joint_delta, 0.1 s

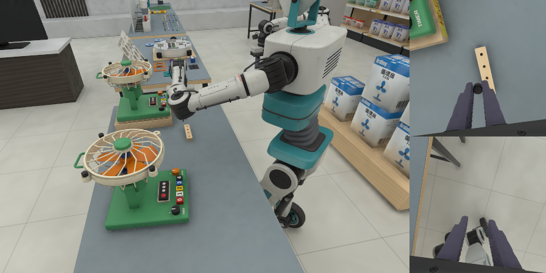R joints 115 69 -114 127 -83 84 -90, 352 -284 211, 0 0 -100, -55 -83 0, 38. L joints 64 37 -66 90 69 -96 2, 506 209 114, 1 0 -100, -70 -71 -1, 16. Torso joints 387. Base. Camera -270 945 756, 53 -61 -59, -77 -64 -2

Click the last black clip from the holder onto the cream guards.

R500500500500500500501500 L510593529581551466414484 B500500500
